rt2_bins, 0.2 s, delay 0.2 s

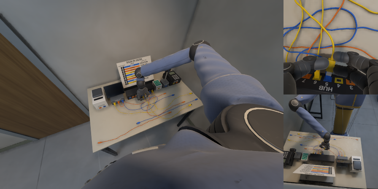R 685 -287 79, 3 -13 -99, 1 99 -13, 7, tips 0 -15 158, 15 13 160, -15 16 161. Base. Camera 127 -35 937, 56 -23 -79, -38 -92 0

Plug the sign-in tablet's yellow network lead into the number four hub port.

0 141 132 116 128 128 135 255 128 128 128 128 128 128 128 128 128 128 128 128
